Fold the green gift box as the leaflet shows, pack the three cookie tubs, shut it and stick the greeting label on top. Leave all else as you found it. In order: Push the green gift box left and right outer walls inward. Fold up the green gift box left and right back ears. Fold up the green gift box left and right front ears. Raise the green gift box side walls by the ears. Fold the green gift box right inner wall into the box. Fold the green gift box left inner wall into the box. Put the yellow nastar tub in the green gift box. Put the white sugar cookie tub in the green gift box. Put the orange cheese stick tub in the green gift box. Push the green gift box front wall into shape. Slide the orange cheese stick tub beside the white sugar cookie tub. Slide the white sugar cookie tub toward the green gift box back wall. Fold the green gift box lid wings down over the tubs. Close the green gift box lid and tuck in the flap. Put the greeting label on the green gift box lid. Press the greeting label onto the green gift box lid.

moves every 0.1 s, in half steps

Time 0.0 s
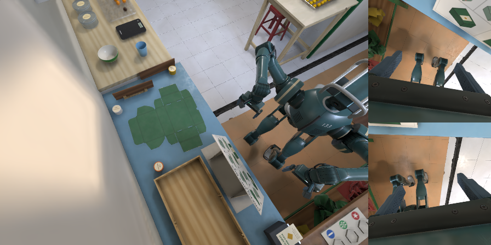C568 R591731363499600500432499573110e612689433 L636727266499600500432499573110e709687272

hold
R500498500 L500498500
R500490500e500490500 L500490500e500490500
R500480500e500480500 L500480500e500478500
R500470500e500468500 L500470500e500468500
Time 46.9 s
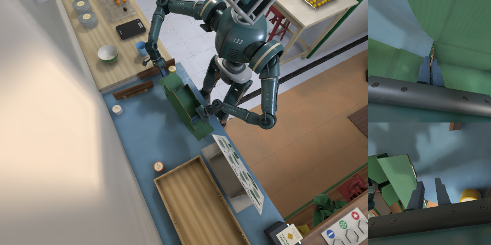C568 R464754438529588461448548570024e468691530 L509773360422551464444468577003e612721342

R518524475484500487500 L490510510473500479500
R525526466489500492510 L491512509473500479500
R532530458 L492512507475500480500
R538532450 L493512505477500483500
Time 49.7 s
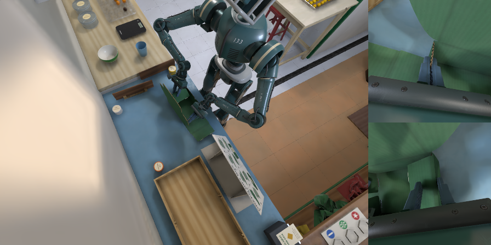C568 R483765409471586458439517577032e463703496 L506772361434555450440500580002e601724344

hold
L500512500496500507500
L502518501492500511500
L502518501492500511500
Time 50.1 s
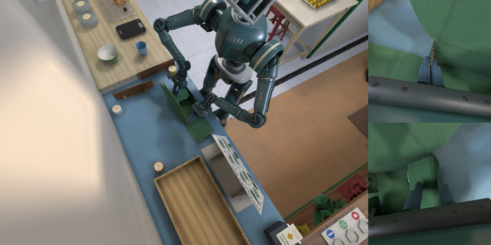C568 R483765409471586458439517577032e463703496 L507772361433554449440500580002e601724345

hold
hold
L500518500
L500518500493500508508
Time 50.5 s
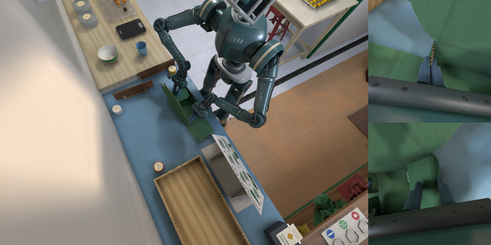C568 R483765409471586458439517577032e463703496 L507772361433553449440500580002e601724345

hold
hold
L502520501494500506508
hold
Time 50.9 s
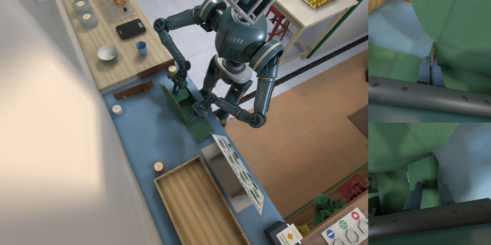C568 R483765409471586458439517577032e463703496 L506772361432551448440500580003e601725345

hold
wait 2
L504524502499500502500
L504528502502500496500
L502534501504502493500
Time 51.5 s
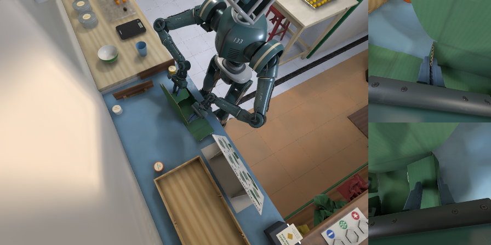C568 R483765409470586458439517577032e463703496 L506772361432552448439500580003e601725345

L502538501506502489500
L500538500507502488500
L502538501507502488500
L500538500507502488500
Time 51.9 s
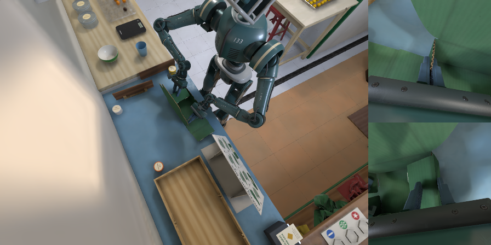C568 R483765409470586458439517577032e463703496 L506774361436559451440501580003e600724344

L500538500507500488500
L500536500506502489500
L499530502504502493500
hold
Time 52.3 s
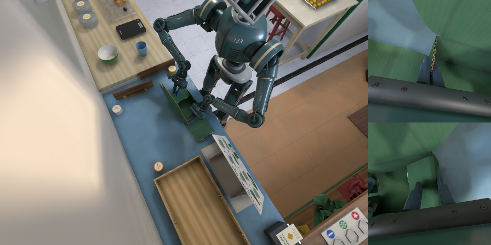C568 R484765409471586458439517577032e463703496 L506777361441566454439501579003e599723344

hold
L502524501502502496507e496500503
L504528502504502493500e495498502
L503530504505502491500e495500502
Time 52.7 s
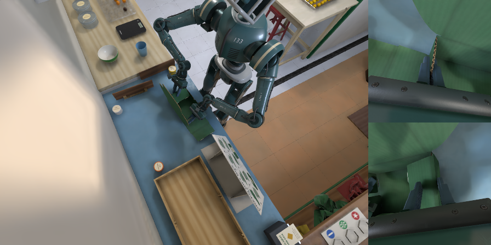C568 R483765409471586458439517577032e463703496 L506777361442567455439501579003e598722344

L504532505506502489500
hold
hold
hold
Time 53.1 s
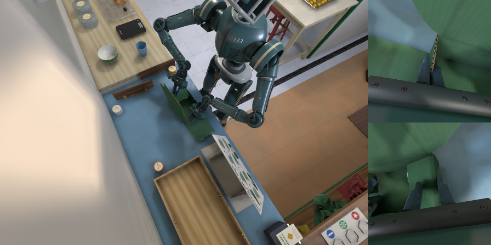C568 R483765409471586458439517577032e463703496 L506778361444571457439501579003e597722344

L502524501499502497500
hold
hold
R500508500495510497503 L502522501498502499490
R503516499492518493500
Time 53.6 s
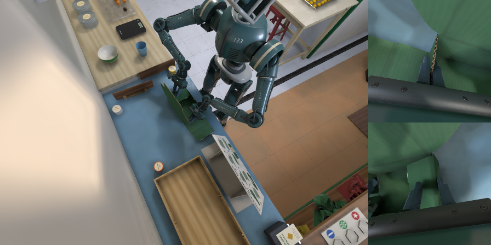C568 R483765409470586458441518579035e464703496 L506778361445571457439501580003e597722343

R504522500496516495500e506516494
R503522499502506501497e503508486
R501524498506502506500
R501524498510500507500
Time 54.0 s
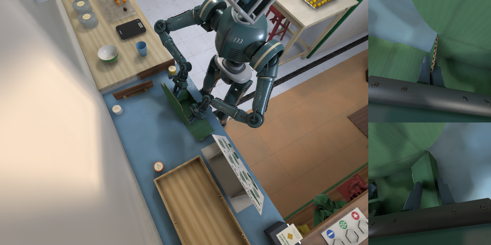C568 R484768410467585459447518583032e464705494 L506778361445571457439501579002e597722343

hold
hold
R501508498
R501506498500500500500
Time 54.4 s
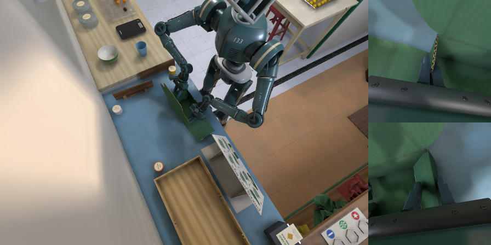C568 R484770410465585462446515583032e465706492 L506778361445571457439501579002e597722343

R501506498
R501506498501500498497
R501506498501500498509
hold
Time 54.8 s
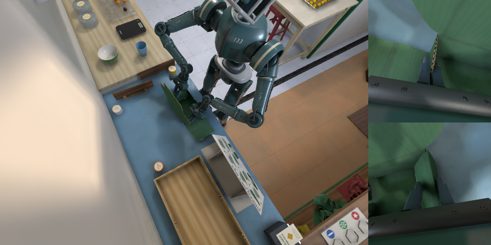C568 R484770410464585462446514583032e465706492 L506778361445571457439501579002e597722343

hold
R497516496507500517508
R496526495512500533507
R497528494507502533500
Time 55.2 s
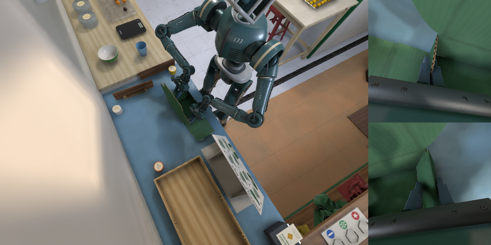C568 R483772410454582466445505584030e466708487 L506778361445571457439501579002e597722343

R496526495501502523500
R494520499498500512490
R495516502
R495510504
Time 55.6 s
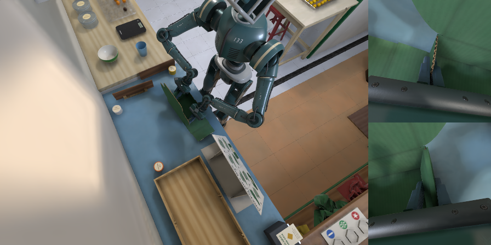C568 R482774410446576465445500584024e468711485 L506778361445571457439501579002e597722343

R493508510502502501490
R493506510502502501490
R493506508504502502490e497494496
R494506506506502501490
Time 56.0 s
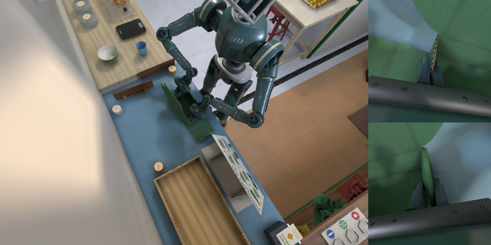C568 R482774410446576463445502584019e467711487 L506778361445571457439501580002e597722343

R495508504508502502490
R495508504508502502491
R495510504505500503491
R495510504505500503492
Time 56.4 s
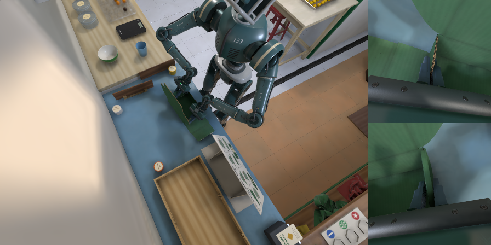C568 R482774411446576463445502584015e467710487 L506778361445571457439501580002e597722343

R496510503508502502492
R496510503508502502493
R496510503506502501493
hold
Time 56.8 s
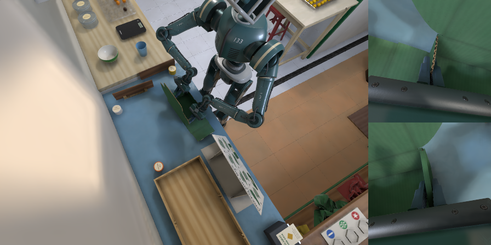C568 R482774411446576464445501584012e467710487 L506778361445571457439501580002e597722343

hold
hold
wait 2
R498504499
R498500499
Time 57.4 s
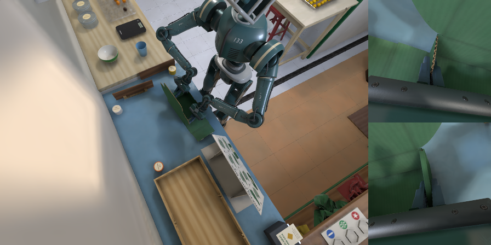C568 R481774411446576464446501584011e467710487 L506778361445571457439501580002e597722343

R498498499
R498496499504500500490
hold
hold
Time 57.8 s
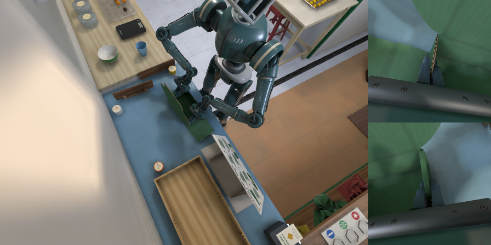C568 R481773411445576465446499584008e467710486 L506778361444571457439500580002e598722343

hold
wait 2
R499506497501500498509
R499512497
R499514497
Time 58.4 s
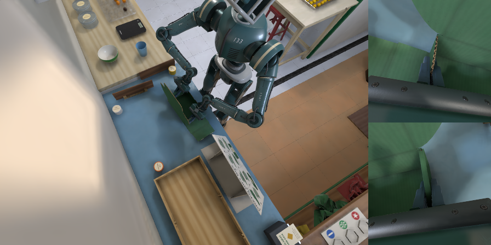C568 R481774411446576465445500584009e467710487 L506778361445571457439501579002e597722343

R499514497
R499520497
R499522497
R501522498
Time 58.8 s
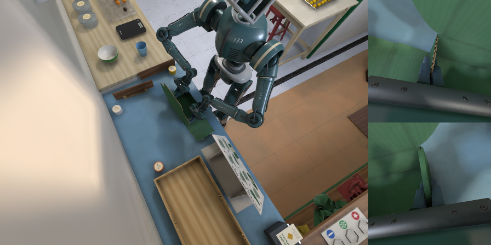C568 R481775411446576465445500584009e467711487 L506778361445571457439501579002e597722343

R501524498
R501524498
R501520498
R501520498
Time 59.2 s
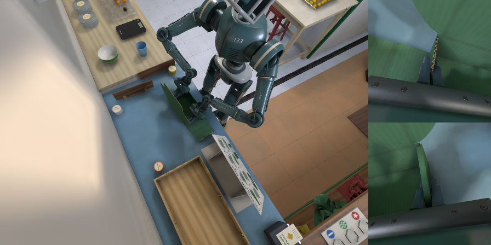C568 R481777411446577465445500584009e468712487 L506778361445571457439501579002e597722343

hold
R501518498
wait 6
R501508498501502503490 L500514500
R499500502 L499506502
